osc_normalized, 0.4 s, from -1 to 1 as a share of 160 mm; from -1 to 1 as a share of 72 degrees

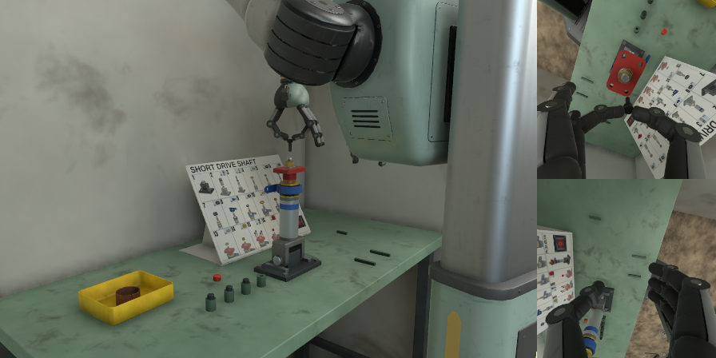R 457 -309 279, 0 0 -100, -85 -53 0, 63, tips 0 -41 144, 23 40 146, 0 40 146, -23 39 147. L 474 -30 345, -2 1 -100, 78 63 -1, 9, tips 0 16 129, 23 -78 145, 0 -10 131, -23 -77 146. Base. Camera -437 635 423, 83 -54 -16, -55 -84 0

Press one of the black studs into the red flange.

[0.001, 0.003, 0.000, 0.000, 0.000, 0.000, -0.01, 0.000, 0.000, 0.000, 0.000, 0.000, 0.000, 0.000, 0.000, 0.000, 0.000, 0.000, 0.000, 0.014, -0.029, -0.136, 0.002, 0.001, 0.034, 1.00, 0.000, 0.000, 0.000, 0.000, 0.000, 0.000, 0.000, 0.000, 0.000, 0.000, 0.000, 0.000, 0.000, 0.000, 0.000]
